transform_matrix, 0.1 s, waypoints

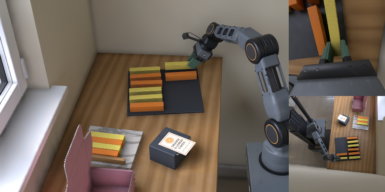R 411 -442 56, 56 5 -82, 9 -100 0, 24. Camera 388 1377 1292, 11 -78 -61, -99 -9 -6
matrix: 0.822 0.089 0.563 0.411 0.072 -0.996 0.053 -0.442 0.565 -0.003 -0.825 0.056; gripper: 0.024

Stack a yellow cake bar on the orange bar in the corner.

matrix: 0.828 0.088 0.553 0.402 0.074 -0.996 0.048 -0.443 0.555 0.001 -0.832 0.080; gripper: 0.023
